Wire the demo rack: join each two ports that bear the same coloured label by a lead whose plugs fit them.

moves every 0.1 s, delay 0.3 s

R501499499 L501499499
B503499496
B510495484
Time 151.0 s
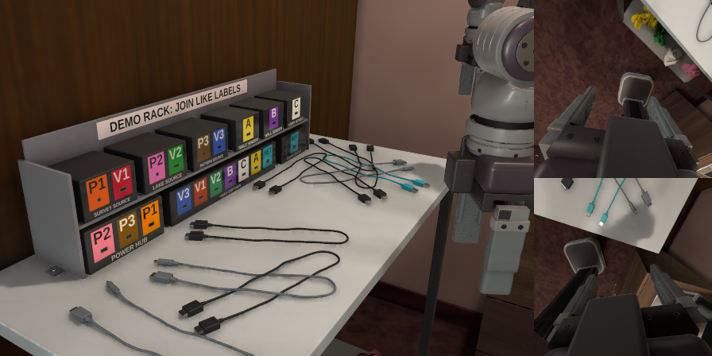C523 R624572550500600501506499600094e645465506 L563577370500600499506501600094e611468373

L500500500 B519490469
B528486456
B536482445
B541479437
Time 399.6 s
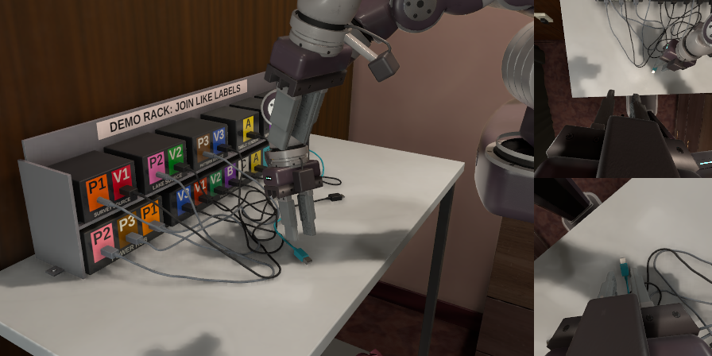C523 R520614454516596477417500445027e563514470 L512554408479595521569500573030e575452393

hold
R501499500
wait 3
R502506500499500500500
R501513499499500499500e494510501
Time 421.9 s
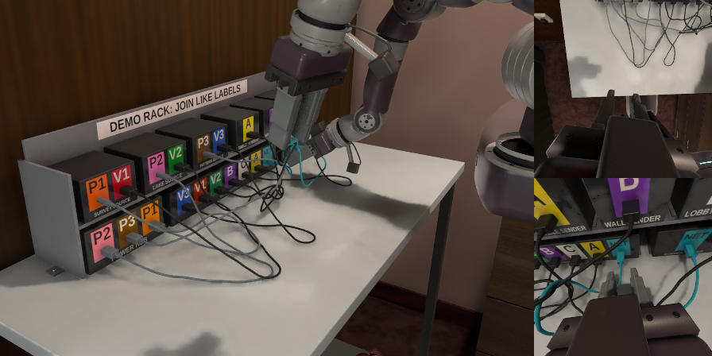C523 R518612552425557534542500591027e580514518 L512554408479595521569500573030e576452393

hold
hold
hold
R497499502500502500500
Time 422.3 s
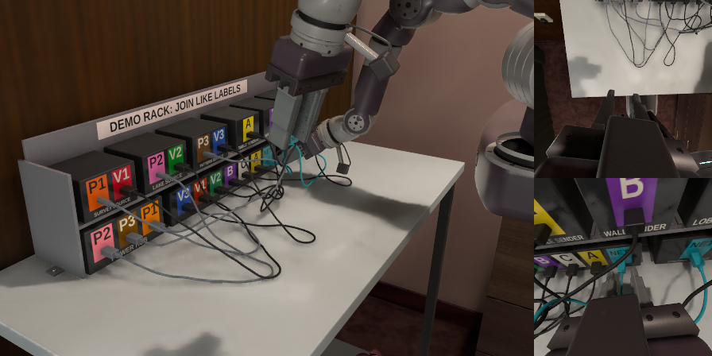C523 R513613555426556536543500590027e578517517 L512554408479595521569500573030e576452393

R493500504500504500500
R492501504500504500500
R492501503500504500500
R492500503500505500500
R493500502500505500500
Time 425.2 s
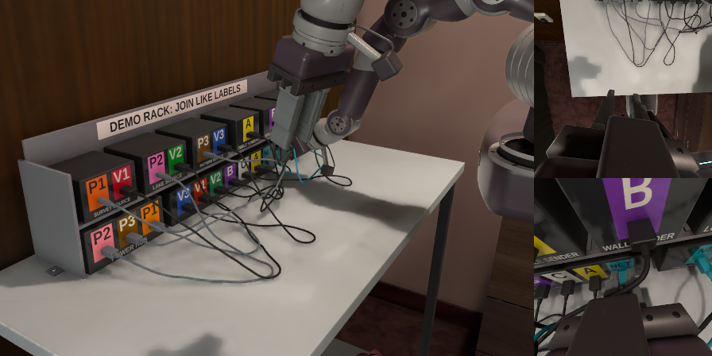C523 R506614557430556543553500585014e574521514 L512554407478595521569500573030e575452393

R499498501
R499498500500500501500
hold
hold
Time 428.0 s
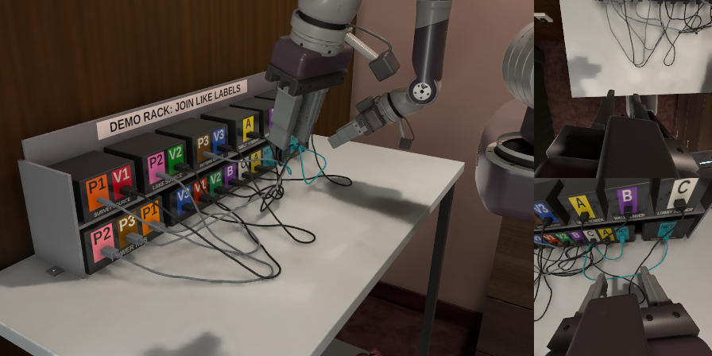C523 R545592539425559531538500592060e595490515 L512554408479596521569500573030e575452393

R526450492500498499500
R517466494
R507487498
hold
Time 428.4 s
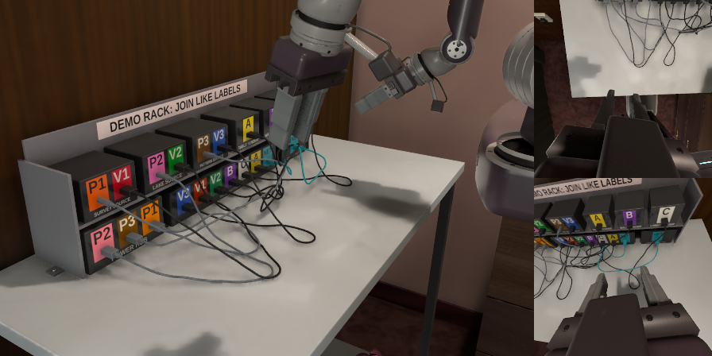C523 R557573535425560528535500594060e612468505 L512554408479596521569500573030e575452393

hold
hold
hold
hold
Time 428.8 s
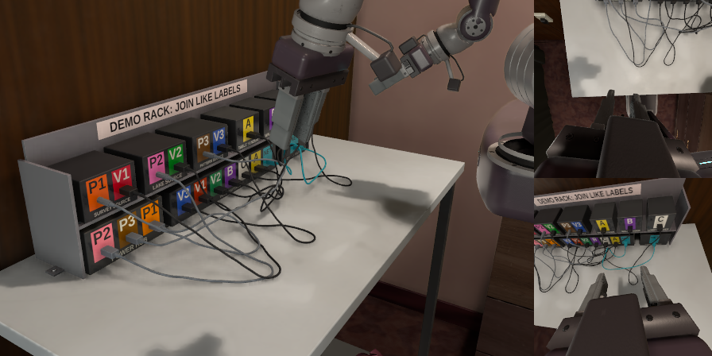C523 R563562533425561527534500594060e619461499 L512554408479595521569500573030e575452393

R500499500
hold
R500499500
hold
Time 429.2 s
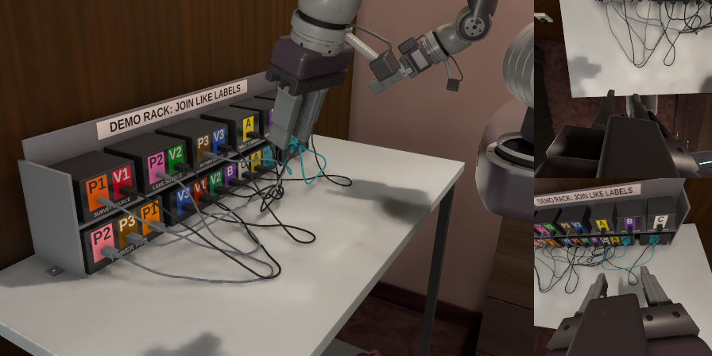C523 R563562533425561527534500594060e619461499 L512554408479595521569500573030e575452393

hold
hold
hold
hold
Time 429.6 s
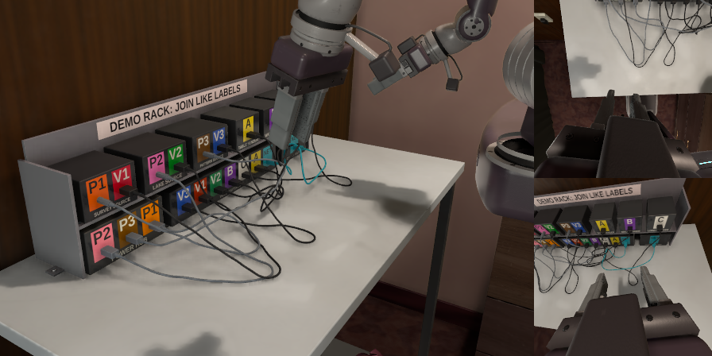C523 R562562533425561527534500594060e619461499 L512554408479595521569500573030e575452393

hold
hold
hold
hold
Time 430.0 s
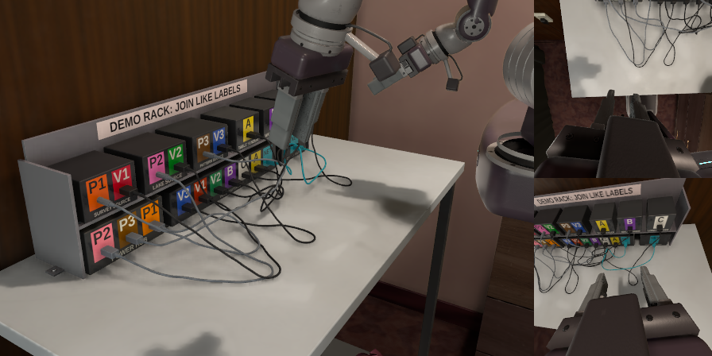C523 R562562533425561527534500594060e619461499 L512554408479595521569500573030e575452393

hold
hold
hold
hold
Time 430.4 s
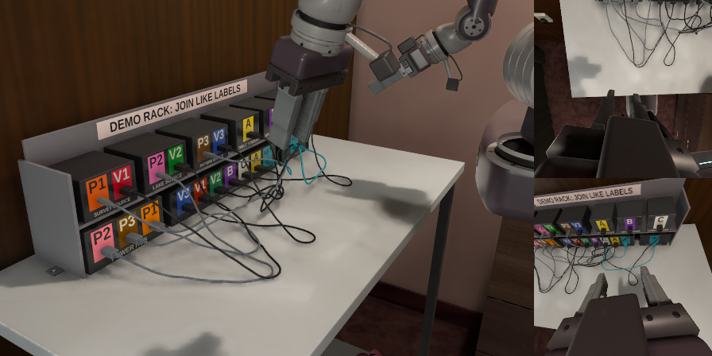C523 R562562533425561527534500594060e619461499 L512554408479595521569500573030e575452393

done
